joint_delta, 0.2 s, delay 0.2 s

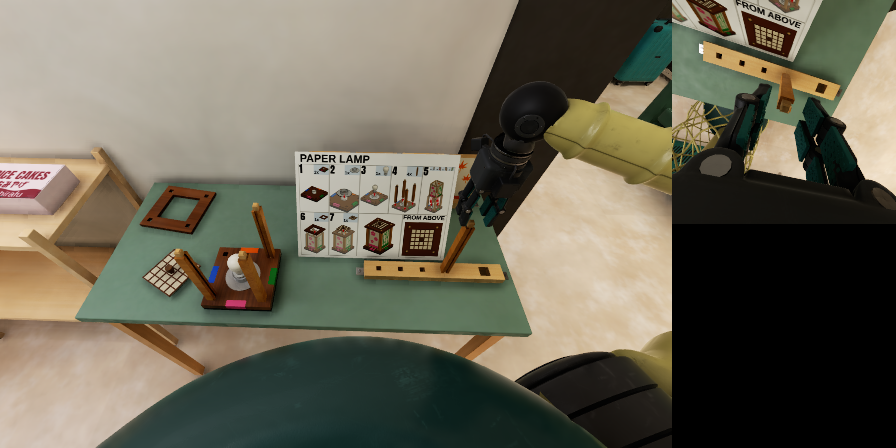R joints 169 93 19 139 -85 -97 64, 446 -411 266, 0 0 -100, -28 -96 0, 40. Torso joints 664. Base. Head -15 52. Camera 123 -19 746, 60 -16 -78, -25 -97 0

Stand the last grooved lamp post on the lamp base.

R357508591503458531501500 T497 B500500500
